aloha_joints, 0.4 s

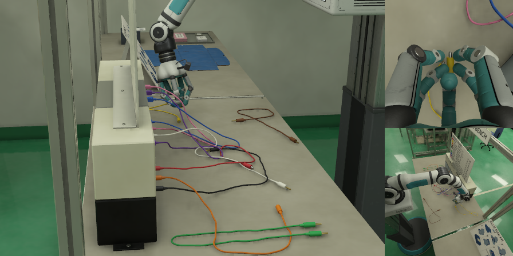R joints 5 78 68 20 49 -1, 625 21 84, -19 28 -94, 92 -29 -28, 24, tips 0 -25 147, 24 -8 146, 10 9 144, 13 -17 93, -7 -3 141. Torso joints 970. Base. Camera 815 1959 716, -12 -93 -35, -99 12 0
[0.082, 1.357, 1.187, 0.356, 0.854, -0.015, 0.15, 0.000, -0.025, 0.147, 0.024, -0.008, 0.146, 0.010, 0.009, 0.144, 0.013, -0.017, 0.093, -0.007, -0.003, 0.141, 0.970, 0.000, 0.000, 0.000]

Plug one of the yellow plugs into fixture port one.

[0.160, 1.158, 1.515, 0.384, 0.747, -0.100, 0.05, 0.000, -0.025, 0.147, 0.024, -0.008, 0.146, 0.000, 0.003, 0.138, 0.013, -0.017, 0.094, 0.005, 0.002, 0.131, 0.970, 0.000, 0.000, 0.000]
